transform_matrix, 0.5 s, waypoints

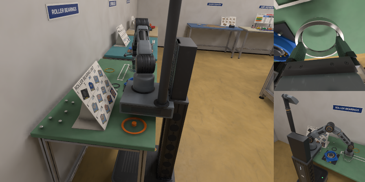R 176 -500 99, 0 0 -100, 1 -100 0, 89. Base. Camera 7 1005 677, 8 -87 -49, -99 -12 5
matrix: 1.000 0.012 0.005 0.176 0.012 -1.000 0.002 -0.500 0.005 -0.002 -1.000 0.099; gripper: 0.089
base: 0.000 0.000 0.000

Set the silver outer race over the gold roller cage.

matrix: 1.000 0.012 0.004 0.152 0.012 -1.000 0.007 -0.383 0.004 -0.007 -1.000 0.111; gripper: 0.093
